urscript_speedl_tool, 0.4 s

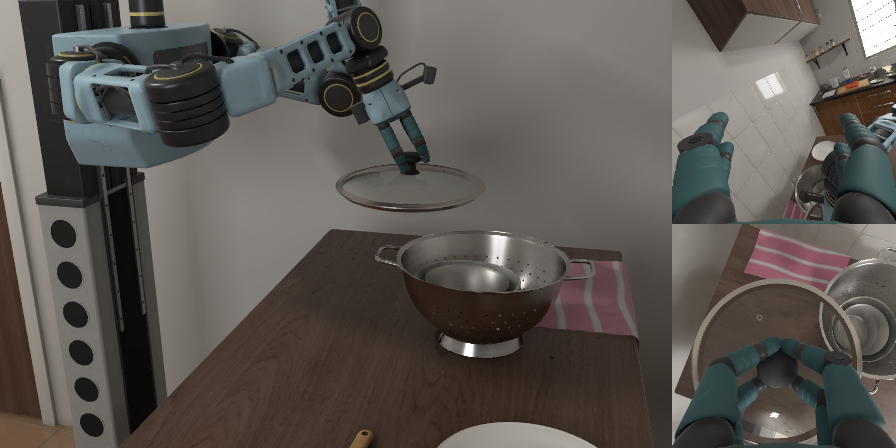R 117 273 1137, 43 90 3, 5 1 -100, 0, tips 20 -10 127, 19 4 128, -19 2 128, -19 -17 128. L 49 -94 1217, 25 -5 -97, -84 48 -25, 112, tips 19 66 131, 19 -66 131, -19 -66 131, -19 66 131. Camera 496, -1 31 95, 100 2 0

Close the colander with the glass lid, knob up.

speedl(in_tool([0.092, 0.214, 0.016, -0.17, 0.02, 0.34]), a=5) # right
rq_move(255) # right
set_thumb([0.000, 0.000, 0.000]) # right
set_index([0.000, 0.000, 0.000]) # right
set_middle([0.000, 0.000, 0.000]) # right
set_ring([0.000, 0.000, 0.000]) # right
speedl(in_tool([0.000, 0.000, 0.001, 0.00, 0.00, 0.00]), a=5) # left
rq_move(0) # left
set_thumb([0.000, 0.000, 0.000]) # left
set_index([0.000, 0.000, 0.000]) # left
set_middle([0.000, 0.000, 0.000]) # left
set_ring([0.000, 0.000, 0.000]) # left
